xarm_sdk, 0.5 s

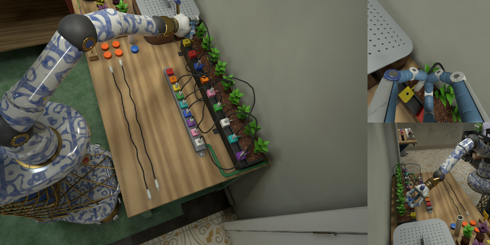R 787 335 175, 82 34 -46, 42 -90 8, 0, tips 0 -12 132, 2 2 132, -8 5 131. Base. Camera 379 -404 929, 23 36 -90, 93 -35 9
arm.set_servo_cartesian([786.6, 334.6, 174.5, 170.4, -62.4, 33.5])
arm.set_gripper_position(0)
arm.move_thumb(0.0, -11.6, 132.1)
arm.move_index(1.5, 2.1, 132.3)
arm.move_middle(-8.2, 4.9, 131.5)
base.move(0.0, 0.0, 0.0)

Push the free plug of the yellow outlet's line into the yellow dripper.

arm.set_servo_cartesian([787.8, 334.8, 141.1, 173.8, -67.6, 27.8])
arm.move_thumb(0.0, -1.7, 126.2)
arm.move_index(-12.5, -7.8, 120.3)
arm.move_middle(1.8, -1.1, 122.5)
base.move(0.0, 0.1, 0.0)
